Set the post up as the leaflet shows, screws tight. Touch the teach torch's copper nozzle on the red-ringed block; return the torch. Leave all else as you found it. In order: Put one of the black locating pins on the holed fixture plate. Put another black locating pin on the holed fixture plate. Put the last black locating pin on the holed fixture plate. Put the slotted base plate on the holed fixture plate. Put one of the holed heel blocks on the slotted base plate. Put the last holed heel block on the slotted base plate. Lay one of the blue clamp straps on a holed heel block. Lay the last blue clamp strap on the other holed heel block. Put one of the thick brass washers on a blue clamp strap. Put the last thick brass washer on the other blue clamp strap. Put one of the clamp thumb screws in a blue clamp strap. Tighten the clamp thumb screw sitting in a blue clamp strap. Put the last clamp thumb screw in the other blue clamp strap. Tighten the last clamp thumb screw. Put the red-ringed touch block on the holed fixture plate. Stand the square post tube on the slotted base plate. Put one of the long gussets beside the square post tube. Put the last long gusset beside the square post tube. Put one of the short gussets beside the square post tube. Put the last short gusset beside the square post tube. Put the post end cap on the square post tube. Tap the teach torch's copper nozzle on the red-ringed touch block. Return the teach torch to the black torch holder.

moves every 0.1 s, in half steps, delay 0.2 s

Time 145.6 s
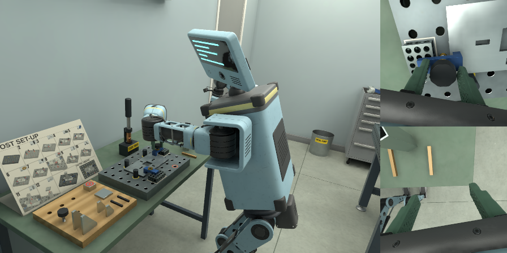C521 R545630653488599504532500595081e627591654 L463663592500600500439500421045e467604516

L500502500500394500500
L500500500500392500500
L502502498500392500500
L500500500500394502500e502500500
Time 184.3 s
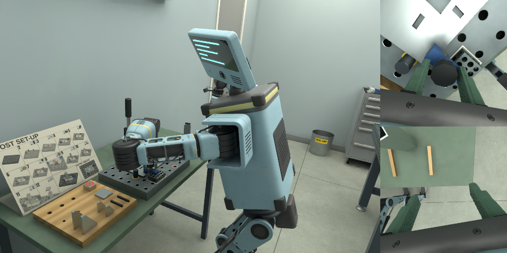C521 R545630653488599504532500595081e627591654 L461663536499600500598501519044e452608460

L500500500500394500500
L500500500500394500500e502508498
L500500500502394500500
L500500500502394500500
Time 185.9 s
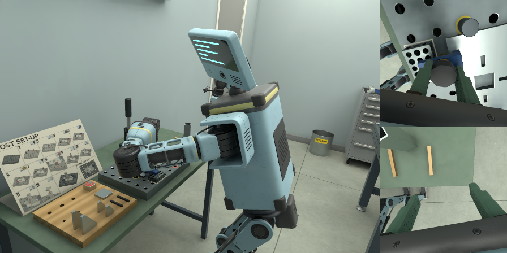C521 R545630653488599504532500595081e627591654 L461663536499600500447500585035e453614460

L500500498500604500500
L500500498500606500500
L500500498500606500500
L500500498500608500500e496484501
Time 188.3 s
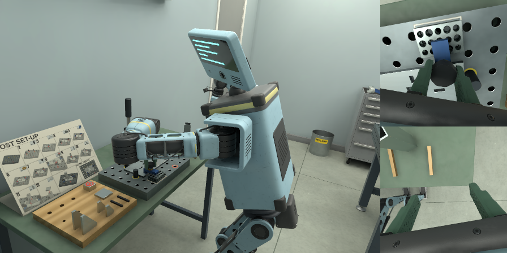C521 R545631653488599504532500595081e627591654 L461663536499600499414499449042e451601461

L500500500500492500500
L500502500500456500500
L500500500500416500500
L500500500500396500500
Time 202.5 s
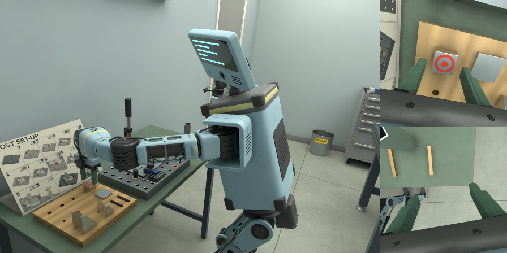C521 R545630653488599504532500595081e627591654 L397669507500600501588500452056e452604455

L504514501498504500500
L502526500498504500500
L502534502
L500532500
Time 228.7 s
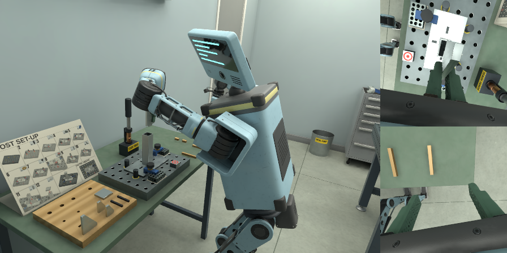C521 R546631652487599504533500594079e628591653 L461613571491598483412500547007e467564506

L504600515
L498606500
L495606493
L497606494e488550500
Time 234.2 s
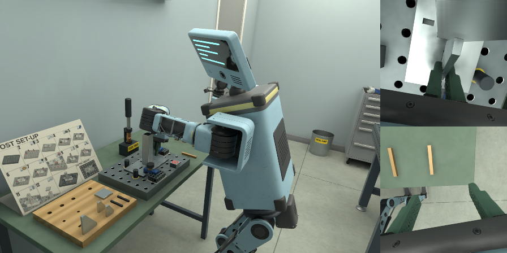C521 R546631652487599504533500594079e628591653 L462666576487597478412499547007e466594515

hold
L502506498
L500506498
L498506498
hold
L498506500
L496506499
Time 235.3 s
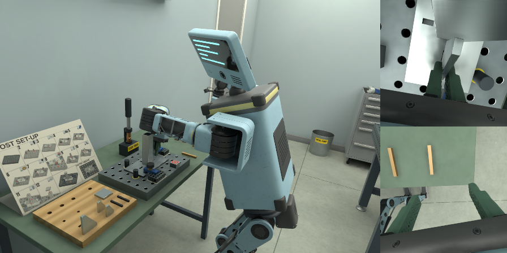C521 R546631652487599504533500594079e628591653 L462666576488597477412500547007e466594515

L504506503
L504506501
L504506499
L505506497
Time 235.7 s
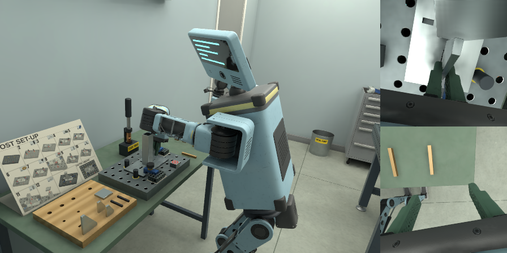C521 R546631652487599504533500594079e628591653 L462666577487597477412499547007e466594515

L505506495
hold
L501506494
L497506494
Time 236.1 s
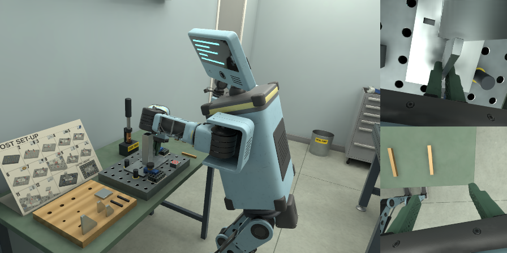C521 R546631652487599504533500594079e628591653 L462666576487597478412499547007e466594514

hold
L497508495
L496508497
L500504500
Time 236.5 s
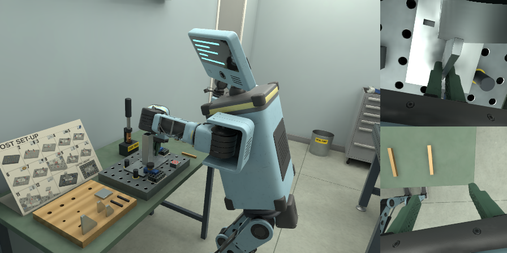C521 R546631652487599504533500594079e628591653 L461667576487597478412499547007e465594514

hold
L502502500
L500506500
L500508500
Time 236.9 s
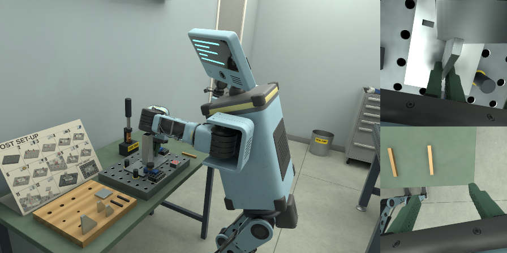C521 R546631652487599504533500594079e628591653 L461668576487597478412499547007e466594514

L500508500
L500506500
L500508500
L500510500
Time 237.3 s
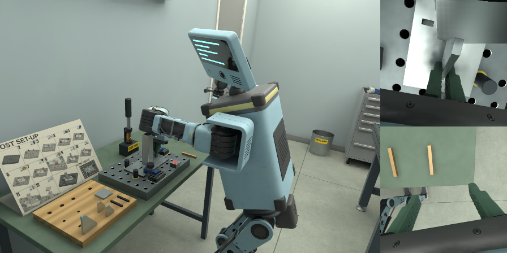C521 R546631652487599504533500594079e628591653 L461669576487596477412499547007e466595514

L500510500500500500500
hold
L500508498498500502500
hold
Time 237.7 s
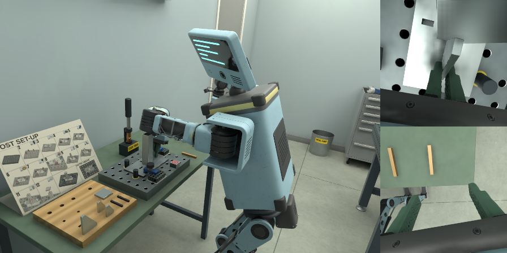C521 R546631652487599504533500594079e628591653 L461669576487596477412499547007e466595515

hold
L500500500500500500500
hold
hold
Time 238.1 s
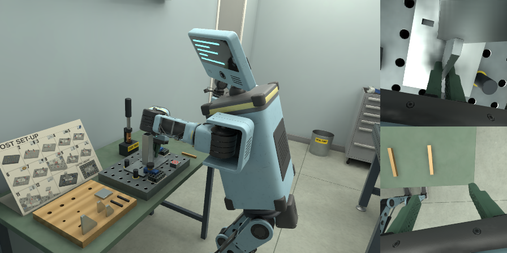C521 R546631652487599504533500594079e628591653 L461669576486596476412499547007e466595515

hold
hold
L500500500500500500512
hold
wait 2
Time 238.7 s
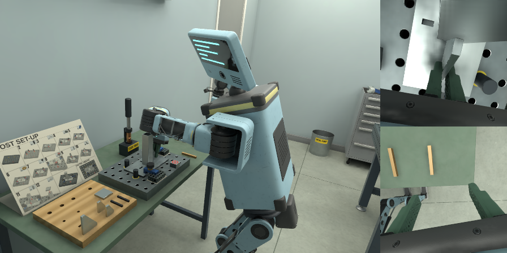C521 R546631652487599504533500594079e628591653 L461668576486596476412499547017e466595515

hold
L500480500
L500452500
L498422500
L500404500
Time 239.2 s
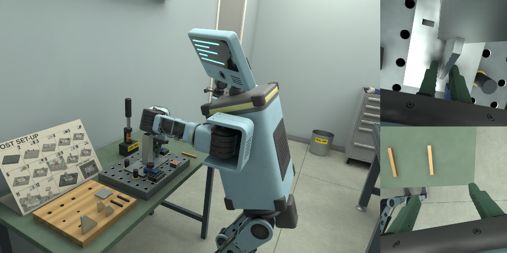C521 R546631652487599504533500594079e628591653 L461663576486596476412499547019e466593514

L502396500e501440494
L500396500e505438495
L498396498e507444495
L497398494e507444491
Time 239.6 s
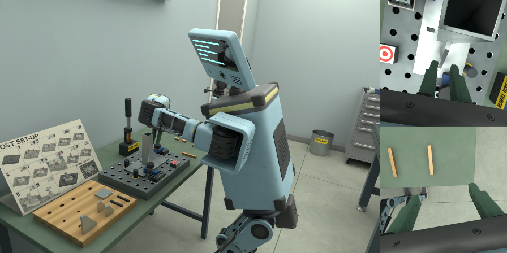C521 R546631652487599504533500594079e628591653 L462644576486596476412499547019e466580513

L490414470e498436467
L482436443e484442443
L473470419500500498500e467466419
L469506407500500498500
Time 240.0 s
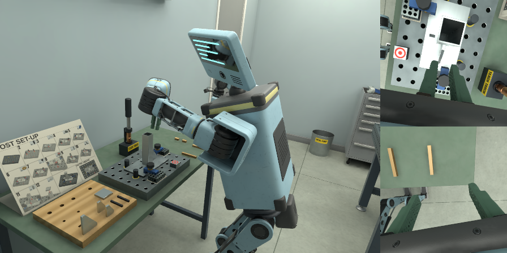C521 R546631652487599504533500594079e628591653 L460623571486596477412498547019e465567505

L465522404502500498500
L467530404
L469530405
L469530407500500498500e481512406
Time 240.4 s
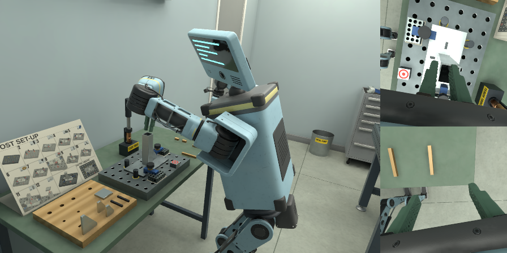C521 R546631652487599504533500594079e628591653 L454625551487597478412498548019e456568484

L469530407e487512403
L469528405500500498503e493514404
L469528405e499516405
L467530404500500498500e503524404
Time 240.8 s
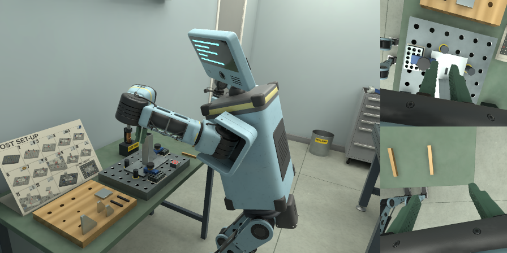C521 R546631652487599504533500594079e628591653 L446632527487597479412499548020e454570463

R500500500 L467528406502500498500e511520405
L467530404
L469526405
L469530405500500498500
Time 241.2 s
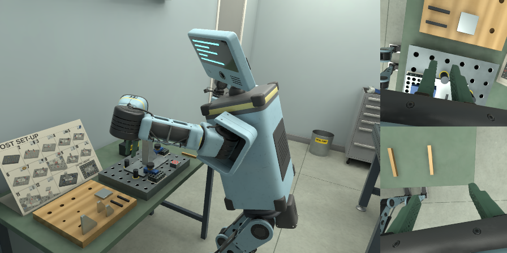C521 R546631652487599504533500594079e628591653 L440638509488597481412499548022e456575442

L467528406
L469530405
L469530405502500500500e541522427
L469528405502500498500
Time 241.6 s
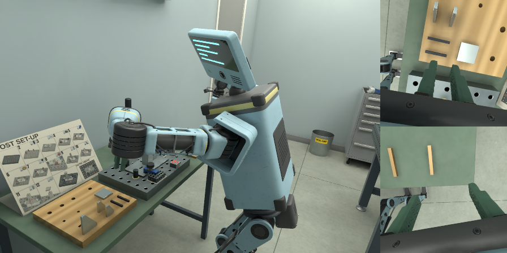C521 R546631652487599504533500594079e628591653 L433644488489598481412499548022e463582423

L467528406
L469530407
L469530407502500500500
L468536409
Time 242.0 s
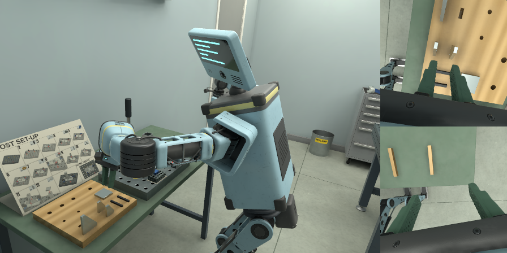C521 R546631652487599504533500594079e628591653 L426652464490598482412500548022e473587410

L476540428
L483542451500500500500
L491530477
L497512492
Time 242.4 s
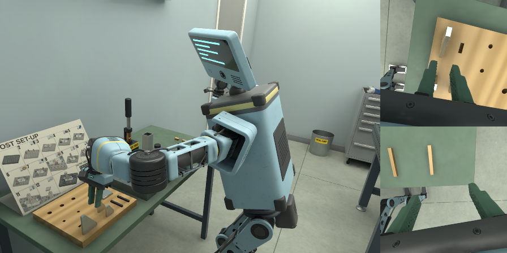C521 R546631652487599504533500594079e628591653 L421659449490598484412499548022e479591403

hold
hold
L500506500
L500516500
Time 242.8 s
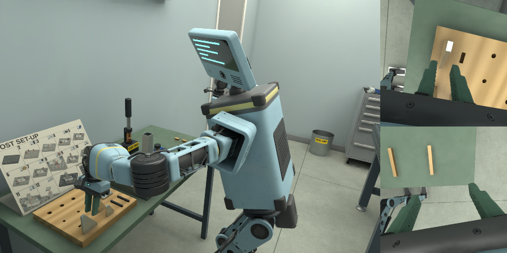C521 R546631652487599504533500594079e628591653 L421662447490598484412499548022e479592403

L502528500
L502536500
L500540500
L500540500e488500510
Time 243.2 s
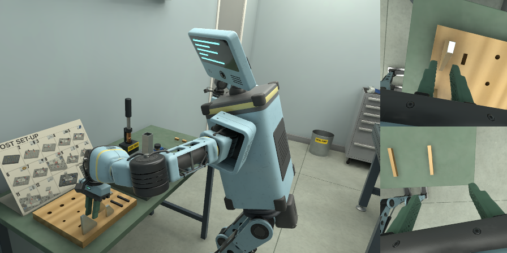C521 R546631652487599504533500594079e628591653 L421667447490598483412500548022e478593404

L500534500
L500524502
L500514500
hold
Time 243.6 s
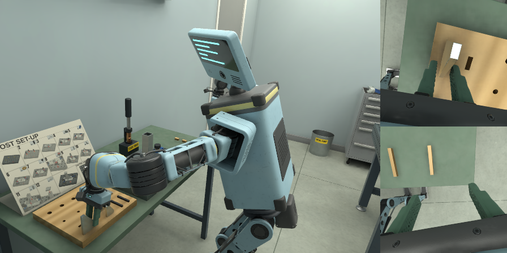C521 R546631652487599504533500594079e628591653 L421675447490598483412499548022e477593405

hold
L500500500500500500477
hold
hold
hold
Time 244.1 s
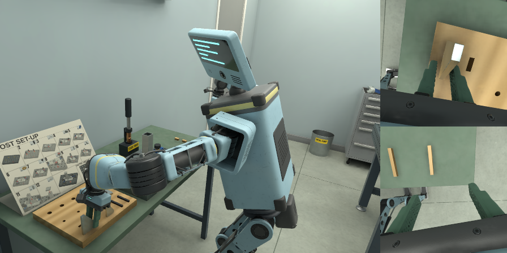C521 R546631652487599504533500594079e628591653 L421675447490598483412499548016e476593405

hold
hold
L500490500
L500480500
L500474500
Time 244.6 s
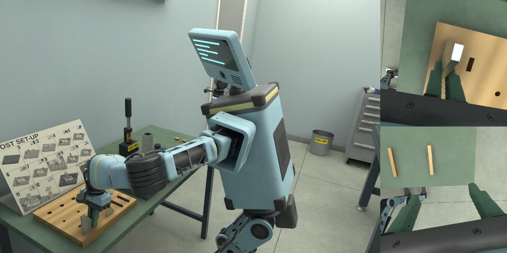C521 R546631652487599504533500594079e628591653 L421675446490598483412500548007e477593405

L500468500500502500500
L500456500500514500500
L500444502500528500500
L501438508498544500500
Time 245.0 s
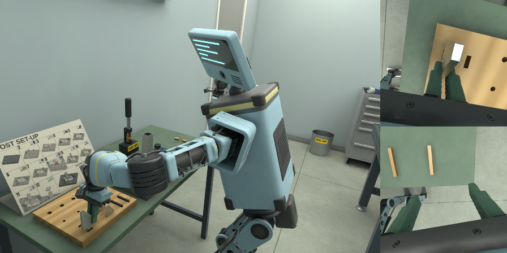C521 R546631652487599504533500594079e628591653 L421667447489598484414499552007e479592403

L501436520498558500500
L507452539500564500500
L512470556500564498500
L516486571500564500500
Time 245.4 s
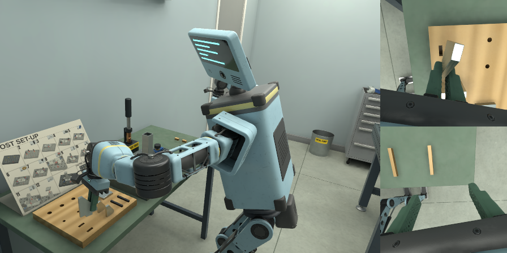C521 R546631652487599504533500594079e628591653 L421655450484598488437499578007e482591401

L517494581500564500500e475488523
L519498583500564500500e470480528
L520498586500564500500e469484532
L522500586500564500500e469490532
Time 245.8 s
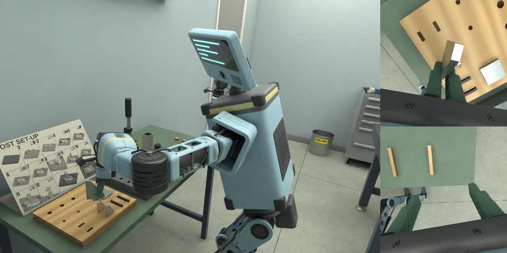C521 R546631652487599504533500594079e628591653 L424652466481598496482500598007e476588406

L522500586502564500500e469488536
L521500584500562498500
L522498586500562498500
L522500586500564500500
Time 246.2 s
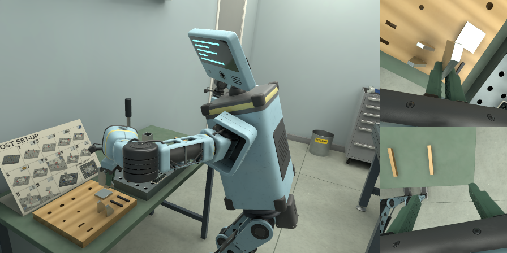C521 R546631652487599504533500594079e628591653 L429652487482598507536500593007e469586414

L522500586502564500500
L523500584502564500500e470488554
L523498584500564500500e469488562
L523500584500564500500e471490565
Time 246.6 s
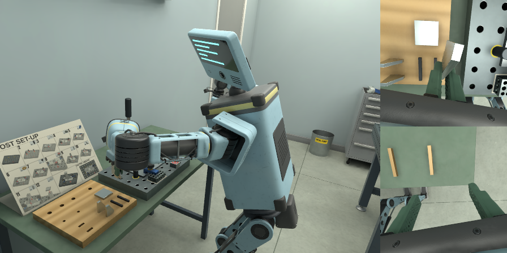C521 R546631652487599504533500594079e628591653 L434652507487598515576500565007e461584426

L525502582500564500500
L523496584502564500500
L523500582500564500500
L523502580500564500500
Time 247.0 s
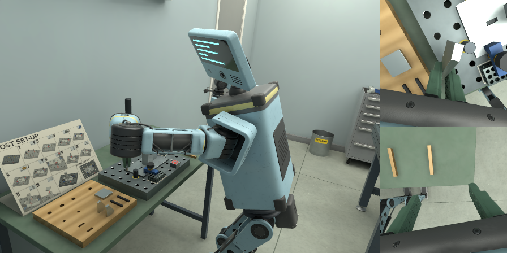C521 R546631652487599504533500594079e628591653 L438652523495598518596500527007e455583441

L523506578502564500500e486506575
L523524566502564500500e488516569
L519540551500560500500e492526559
L514552532500542500500e496530544
